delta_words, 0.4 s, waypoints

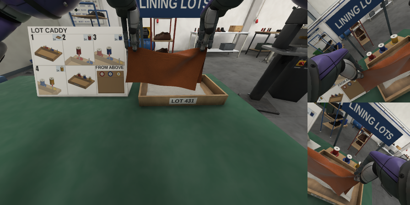R 162 55 389, 0 100 10, 1 -10 100, 0, tips 16 37 125, 22 50 125, 3 49 126, -13 47 121. L -63 55 389, 0 99 10, -1 10 -99, 0, tips 15 -37 126, 23 -52 126, 3 -52 126, -13 -47 122. Base. Camera 271, 0 60 80, 100 0 0

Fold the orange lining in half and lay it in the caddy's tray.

R right 68 up 22 away 49 tipaway 3 ccw 2t502520492i498488495m501495497r500500500 L right 68 up 23 away 47 tipaway 3 ccw 2 close 1t502477492i497514494m501507497r500500500 B500500500
